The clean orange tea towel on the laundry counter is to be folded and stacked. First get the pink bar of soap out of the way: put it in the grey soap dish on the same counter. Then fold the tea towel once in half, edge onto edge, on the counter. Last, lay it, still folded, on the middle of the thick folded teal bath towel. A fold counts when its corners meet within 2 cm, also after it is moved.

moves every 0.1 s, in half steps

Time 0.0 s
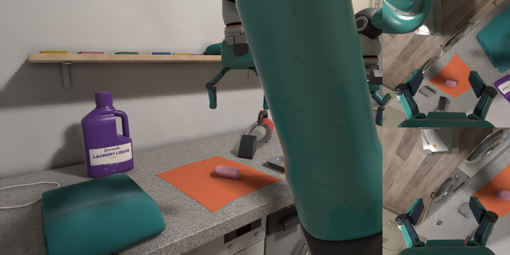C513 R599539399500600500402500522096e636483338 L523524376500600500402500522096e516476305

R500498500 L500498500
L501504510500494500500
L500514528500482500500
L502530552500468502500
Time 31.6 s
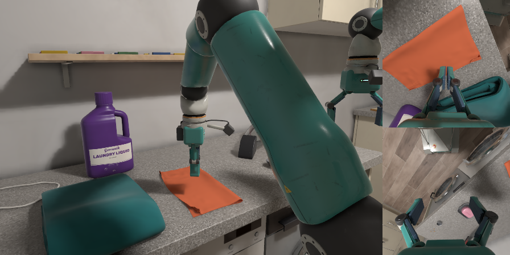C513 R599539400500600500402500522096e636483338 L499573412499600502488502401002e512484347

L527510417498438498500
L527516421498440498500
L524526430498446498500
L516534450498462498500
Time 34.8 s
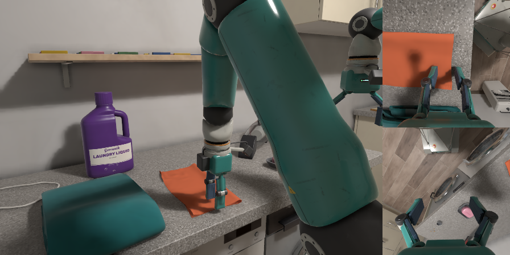C513 R599539400500600500402500522096e636483338 L512586396497600506539507408038e514480338

L496526498
L498512498
hold
hold
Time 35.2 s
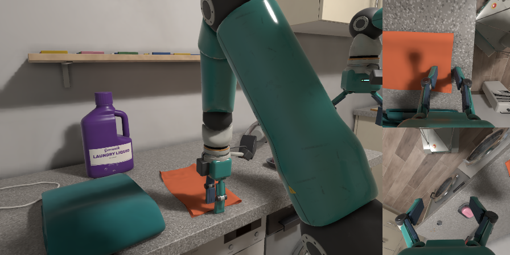C513 R599539399500600500402500522096e636483338 L512588396497600506539507408038e514481340

hold
L495504506502500500486
L493504511502500500474
L491504515
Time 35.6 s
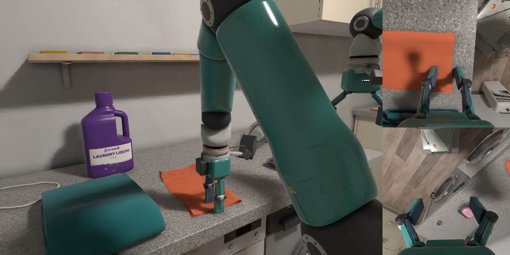C513 R599539399500600500402500522096e636483338 L511588396498600505540506408039e513481341

L490504519502502502461
L491504517
L493506515
L497504506
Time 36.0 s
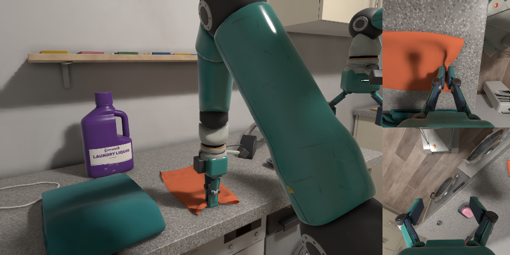C513 R599539399500600500402500522096e636483338 L510588400497600506539507408003e513482343

hold
hold
hold
L498488504504500502500
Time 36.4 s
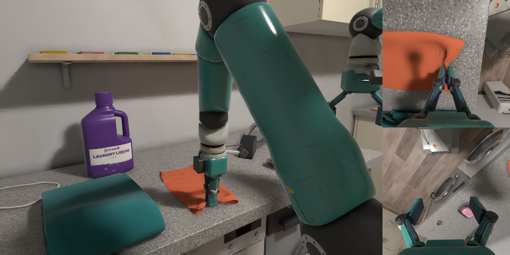C513 R599539399500600500402500522096e636483338 L509588400497600507539507408003e513482343

L495472510506500503500
L493452515510500505500
L491438517512498505500
L490424521517498507500
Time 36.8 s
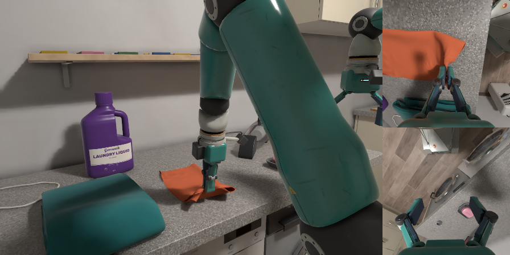C513 R599539400500600500402500522096e636483338 L508577404494599515539516410003e515479337

L488412527519500508500
L485400531521500508500
L479392534523498508500
L471390537523498510500
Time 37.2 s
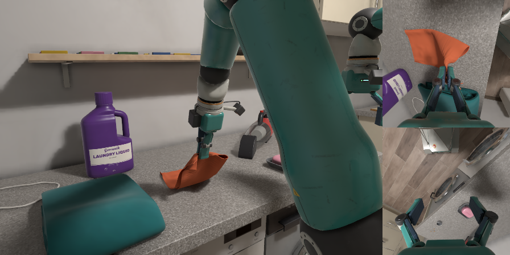C513 R599539400500600500402500522096e636483338 L505558410488595529539531413003e517476327

L465390537523498510500
L457394538521498510500
L451396538521498510500
L445398539521498510500
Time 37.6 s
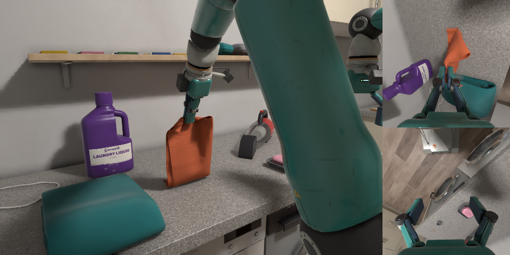C513 R599539400500600500402500522096e636483338 L494532419480587545537549421003e518475323

L441400537519498510500
L435404536519496508500
L428410530519496508500
L419418521519496510500
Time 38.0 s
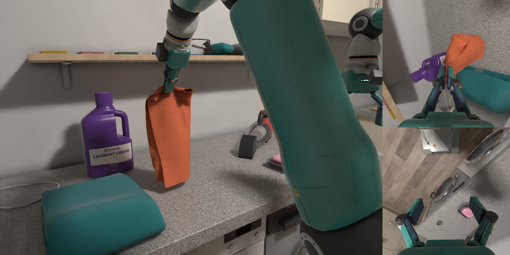C513 R599539400500600500402500522096e636483338 L479512427474579555535561429003e517476326

L410426510517496511500
L403440498515496509500
L399454489515494509500
L396470479513494507500
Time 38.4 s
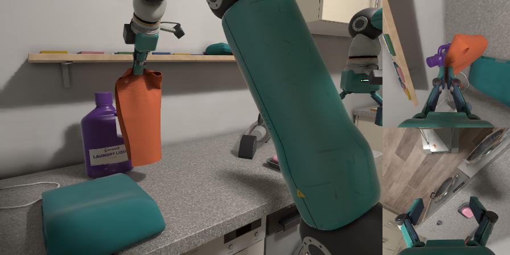C513 R599539400500600500402500522096e636483338 L461502427468572562533569436003e514478331

L397482471511494507500
L399492466508494505500
L403496464508494505500
L411498465506496505500
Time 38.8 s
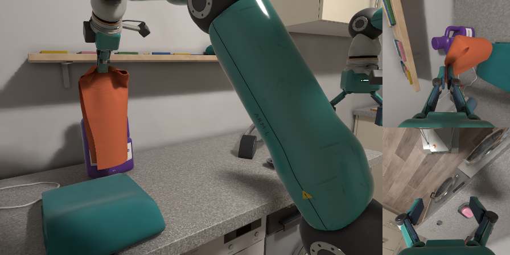C513 R599539400500600500402500522096e636483338 L436499419463566565533575443003e509481333

L419498469506496505500
L434498474504496504500
L446498478504496502500
L459498485
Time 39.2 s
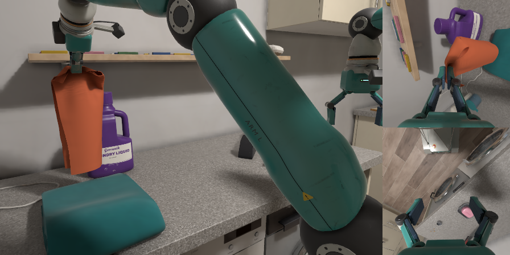C513 R599539400500600500402500522096e636483338 L422499414460563567533578446003e502485336

L471498488502498502500
L485498493
hold
hold
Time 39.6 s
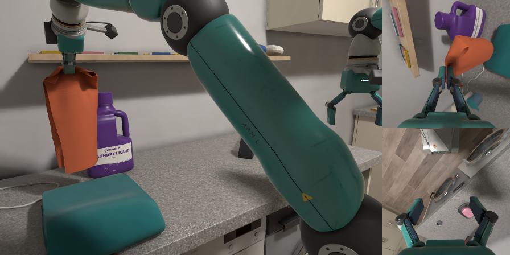C513 R599539400500600500402500522096e636483338 L420500413459563567532578447003e500487337

hold
L500496500
hold
hold
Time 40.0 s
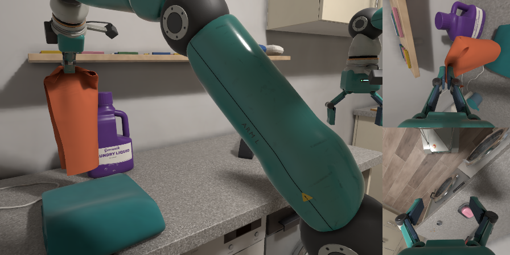C513 R599539400500600500402500522096e636483338 L420499413459563567533578447003e500487337

hold
L502516496498500500500
L505538490496500498500
L509554483494500497500
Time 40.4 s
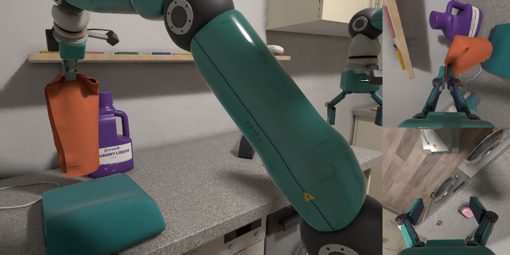C513 R599539400500600500402500522096e636483338 L420504412460564566533577445003e501486336

L512560479494500495500
L516566473491500493500
L521568464489500493500
L530568453489500493500
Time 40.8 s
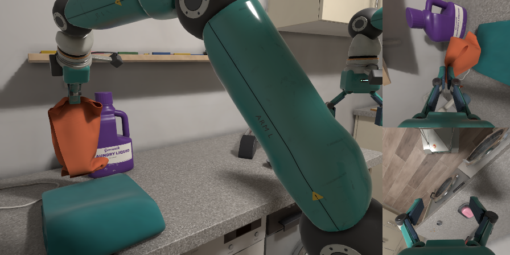C513 R599539400500600500402500522096e636483338 L424521405463570561537571440003e505482331

L535566443487500493500
L541562434487500493500
L542562430487500493500
L544562428489500493500
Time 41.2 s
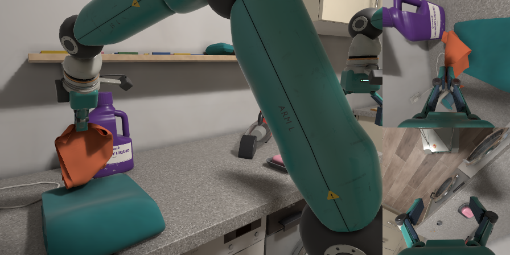C513 R599539400500600500402500522096e636483338 L433535391467577555540564434003e513477325

L544560428489500491500
L544558430487500491500
L542554430487500493500
L540550432487500493500
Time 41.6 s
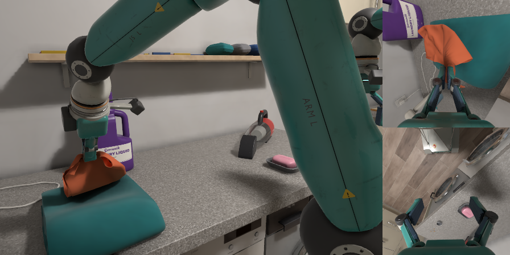C513 R599539400500600500402500522096e636483338 L442546377470582549542557430003e521474321

L540546432489500493500
L539544434489500493500
L537542441487498491500
L530546453483500489500
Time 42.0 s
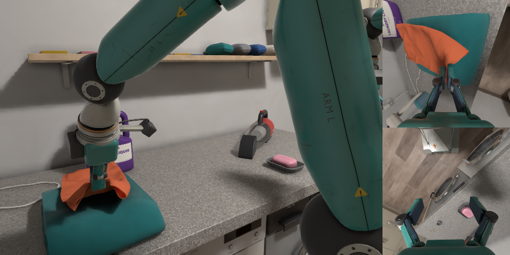C513 R599539399500600500402500522096e636483338 L450557363474587542546549426003e526473319

L521550466481500488500
L510544479481500490500
L505530488485500491500
L501514494492500495500
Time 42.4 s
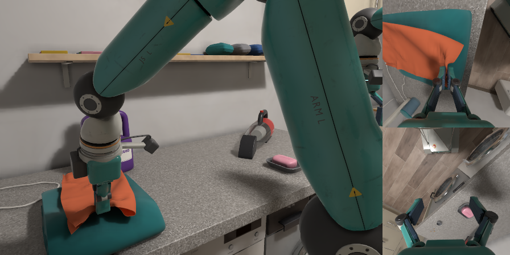C513 R599539400500600500402500522096e636483338 L453567358482594530549535420003e522474320

hold
hold
hold
hold
L497484506502500502500
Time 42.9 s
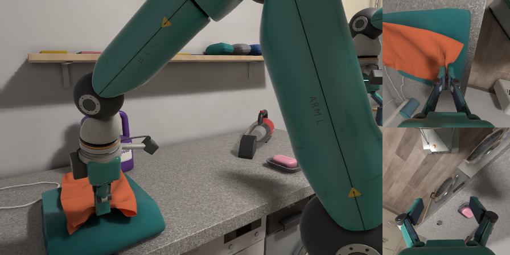C513 R599539400500600500402500522096e636483338 L453567358482594529549534420003e521474321

L491468515506500503500
L486454521508500505500
L480444526511500507500
L477432532513500507500
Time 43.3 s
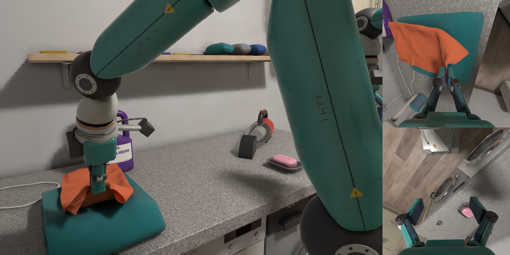C513 R599539400500600500402500522096e636483338 L450558362478591535548541422003e524473320

L473420538515500509500
L470412545517500511500
L464408551519500510500
L461410556519500510500
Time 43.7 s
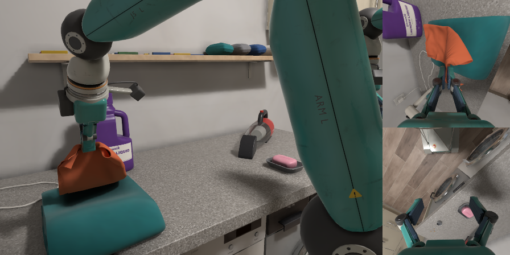C513 R599539399500600500402500522096e636483338 L443537373472584546544554429003e524473319

L457412560519500510500
L455416564519500510500
L455420566517500513500
L453422566517500513500
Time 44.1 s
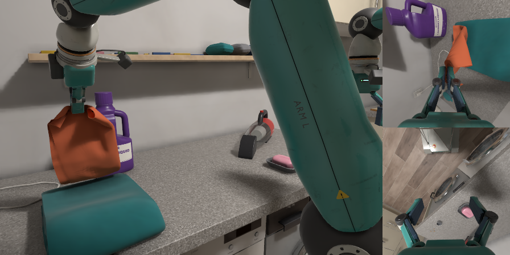C513 R599539400500600500402500522096e636483338 L433519388465575556539566436003e518475322

L452422568517500511500
L452428568517500511500
L452436570517500513500
L452448570517500513500
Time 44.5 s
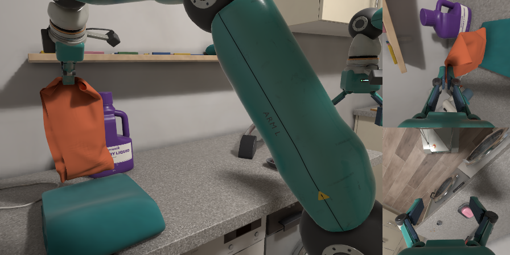C513 R599539400500600500402500522096e636483338 L424506401461567563534575443003e508480329

L452462570517498513500
L454476568515498513500
L457484564513498513500
L463492555511498511500
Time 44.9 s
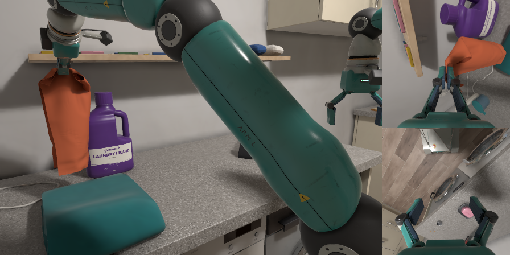C513 R599539400500600500402500522096e636483338 L414501416455556569528583451003e498489339

L468498547509498509500
L475498536507498507500
L482498526504500506500
L491498513504500504500
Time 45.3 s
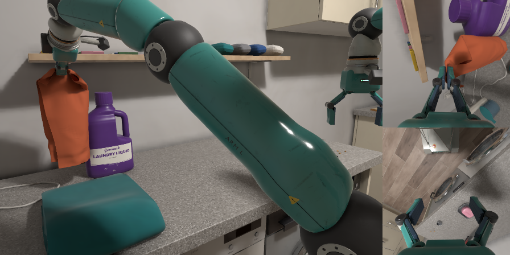C513 R599539400500600500402500522096e636483338 L408501425451551571524586455003e492497346

hold
hold
hold
hold
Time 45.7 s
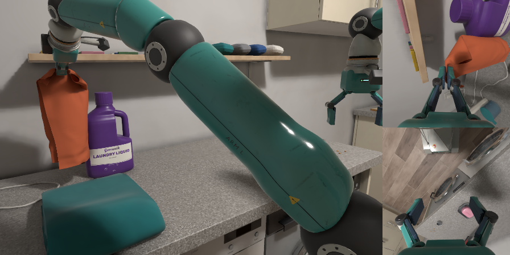C513 R599539400500600500402500522096e636483338 L408501425451550572524587456003e492497345

hold
hold
hold
hold
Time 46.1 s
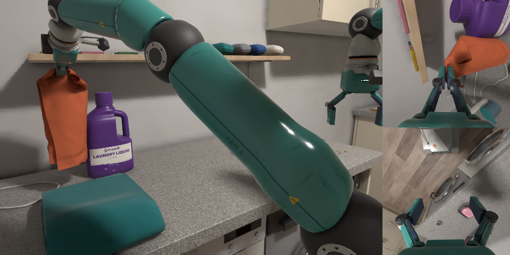C513 R599539400500600500402500522096e636483338 L408501425451550572524587456003e492497345

hold
hold
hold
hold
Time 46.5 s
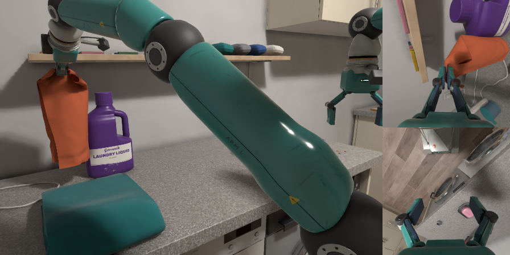C513 R599539400500600500402500522096e636483338 L408501425451550572524587456003e492497345

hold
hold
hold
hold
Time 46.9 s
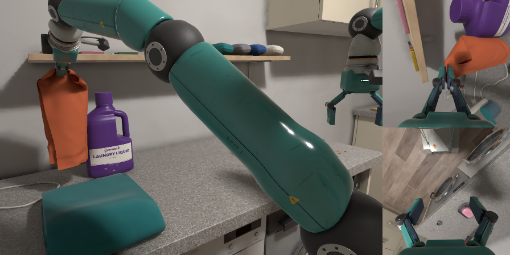C513 R599539400500600500402500522096e636483338 L408501425451550572524587456003e492497345

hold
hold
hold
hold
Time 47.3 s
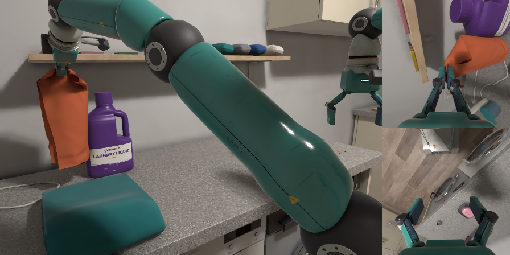C513 R599539400500600500402500522096e636483338 L408501425451550572524587456003e492497345

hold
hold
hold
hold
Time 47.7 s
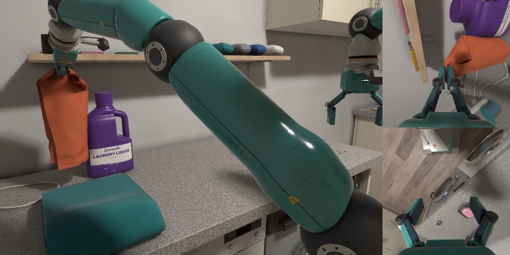C513 R599539400500600500402500522096e636483338 L408501425451550572524587456003e492497345

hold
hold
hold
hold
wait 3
